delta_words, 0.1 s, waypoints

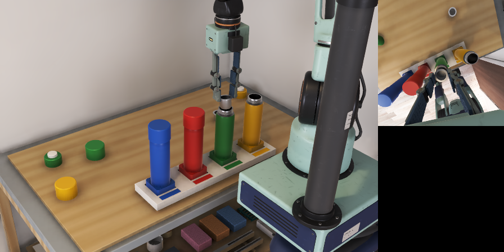R 106 614 1199, 1 100 -4, 89 0 46, 38. Base. Camera 864, 1 52 86, 100 -1 0

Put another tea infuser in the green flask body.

R right 1 down 13 near 2 tipaway 4 tipleft 2 close 5 B500500500
